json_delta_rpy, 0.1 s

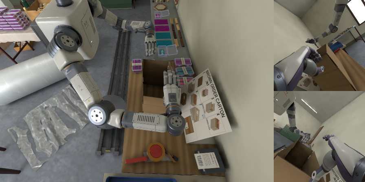R 543 -308 1157, 0 77 -64, 0 64 77, 96, tips 15 -36 106, 21 129 107, 4 130 108, -13 131 105, -31 125 83. L 462 31 1090, 0 -64 -77, -1 77 -64, 20, tips 15 -29 124, 21 -64 125, 4 -64 125, -12 -65 122, -28 -67 109. Base. Camera 433 -711 1719, -5 56 -82, 100 3 -5

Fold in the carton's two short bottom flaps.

{"right": {"position": {"x": 0.1, "y": 11.0, "z": -4.0}}, "left": {"position": {"x": -0.5, "y": -11.9, "z": -3.1}, "rotation": {"roll": 0.4, "pitch": -0.1, "yaw": -0.5}, "grip": 0.20}}
